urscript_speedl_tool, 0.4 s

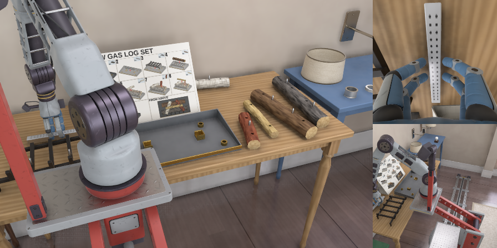R -508 724 1038, 0 100 -1, -27 1 96, 31, tips 18 -24 145, 18 23 145, -18 23 145, -18 -23 145. Base. Camera 750, -1 56 83, 100 2 0

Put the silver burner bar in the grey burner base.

speedl(in_tool([0.000, 0.001, 0.016, 0.00, 0.00, 0.00]), a=5)
rq_move(176)
set_thumb([0.000, 0.006, 0.002])
set_index([0.000, -0.004, 0.002])
set_middle([0.000, -0.004, 0.002])
set_ring([0.000, 0.004, 0.002])
set_base([0.000, 0.000, 0.000])
